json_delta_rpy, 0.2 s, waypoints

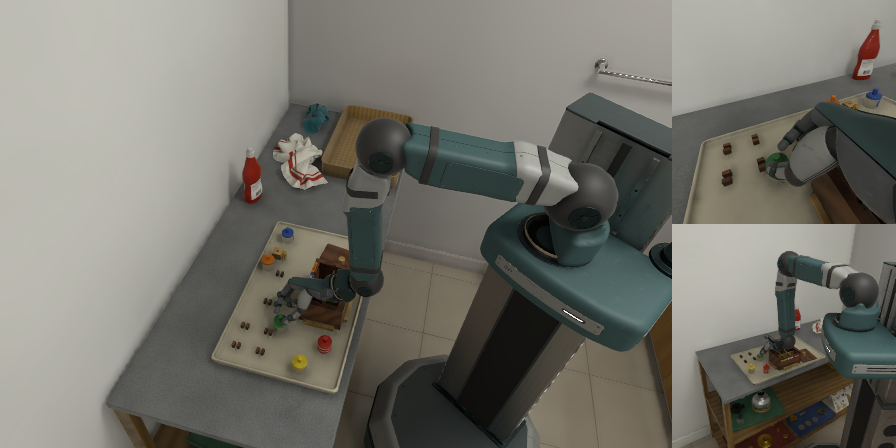R 401 -389 58, 70 -5 -72, -12 -99 -4, 11, tips 15 29 124, 15 65 125, 6 44 74. Base. Camera 810 160 1047, -51 -49 -70, -74 67 6

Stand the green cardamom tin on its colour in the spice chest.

{"arm": {"position": {"x": -0.4, "y": 0.4, "z": -0.3}, "rotation": {"roll": -0.1, "pitch": 0.2, "yaw": -0.3}, "thumb": {"thumb_x": 0.1, "thumb_y": 0.2, "thumb_z": 0.1}, "index": {"index_x": -0.2, "index_y": 0.4, "index_z": 0.0}, "middle": {"middle_x": 0.1, "middle_y": -0.4, "middle_z": 0.0}}, "base": {"forward": -0.1, "left": 0.0, "turn_left": 0.1}}
